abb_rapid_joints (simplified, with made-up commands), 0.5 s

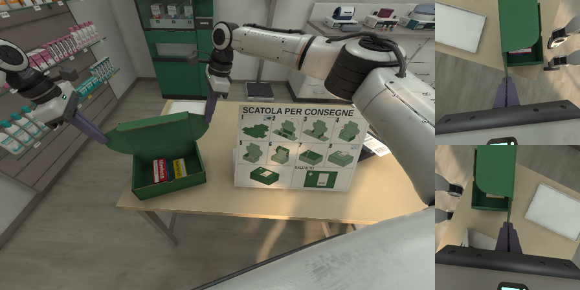R joints 95 23 -95 58 107 -82 -52, 600 -123 988, 1 24 -97, 100 -7 -1, 2. L joints 78 31 -59 60 81 -99 -60, 597 228 988, 1 -24 -97, -100 -8 1, 2. Torso joints 391. Base. Head -17 48. Camera 145 -23 1358, 64 -19 -74, -29 -96 0
T_ROB_R: MoveAbsJ [94.8,22.7,-94.8,58.2,106.6,-81.6,-51.6], v10, fine, tool0;
T_ROB_R: g_MoveTo 1.8;
T_ROB_L: MoveAbsJ [77.9,31.3,-59.4,60.1,81.2,-98.8,-59.6], v10, fine, tool0;
T_ROB_L: g_MoveTo 1.8;
Set_torso [390.8];
Set_base [0.0,0.0,0.0];
Set_head [-16.9,48.0];

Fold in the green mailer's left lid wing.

T_ROB_R: MoveAbsJ [99.1,29.5,-100.0,80.4,100.5,-72.8,-4.2], v200, fine, tool0;
T_ROB_R: g_MoveTo 0.0;
T_ROB_L: MoveAbsJ [71.8,38.9,-57.1,83.6,76.9,-95.8,-14.2], v200, fine, tool0;
T_ROB_L: g_MoveTo 0.1;
Set_head [-16.8,47.9];
